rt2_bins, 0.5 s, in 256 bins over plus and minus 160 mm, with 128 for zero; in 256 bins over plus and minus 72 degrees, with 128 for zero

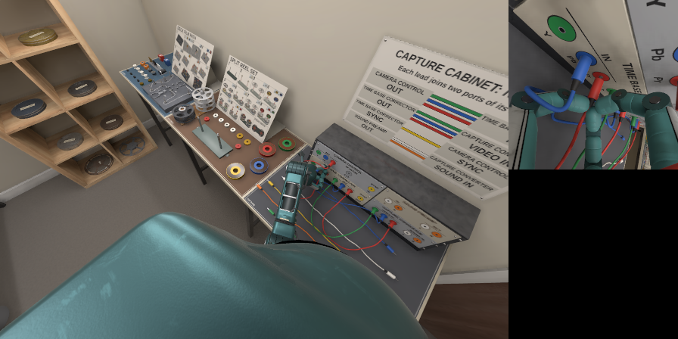R 584 105 917, 65 -53 -55, -10 -77 63, 4, tips 0 -14 137, 10 6 135, -5 3 136. Base. Camera 82 49 1614, 40 37 -84, 68 -73 0

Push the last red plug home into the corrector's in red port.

0 138 132 126 135 97 162 213 128 124 128 132 130 129 125 131 128 128 128 128
